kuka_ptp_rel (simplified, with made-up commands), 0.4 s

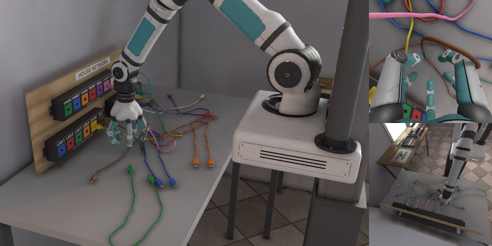R joints 9 45 101 0 34 -97, 590 -89 51, 0 -1 -100, 4 100 -1, 62, tips 0 -39 146, 37 -12 147, 23 32 146, -23 31 146, -37 -12 147. Torso joints 731. Base. Camera -2 1071 707, 29 -86 -41, -94 -33 3

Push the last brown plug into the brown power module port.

PTP_REL {A1 0.05, A2 -1.03, A3 0.31, A4 0.30, A5 0.80, A6 -0.29}
GRIP(62.2)
